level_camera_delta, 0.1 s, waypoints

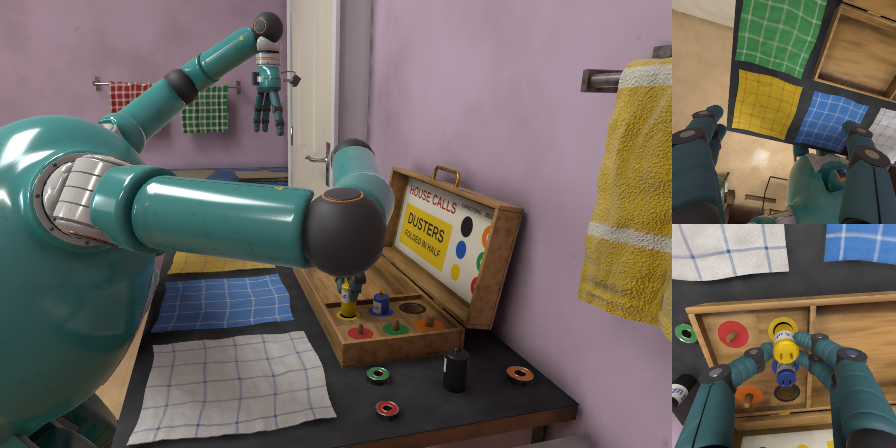R 32 327 787, 1 100 5, -25 -4 97, 18, tips 0 -18 145, 12 18 147, -12 16 146. L -165 66 1192, 0 100 0, 45 0 -89, 126, tips 0 75 145, 12 -74 147, -12 -74 147. Base. Camera 413, 0 25 97, 100 -2 0

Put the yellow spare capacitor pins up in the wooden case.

R499504500498500501486t500512495i500489496m500491497 L500500500 B500500500
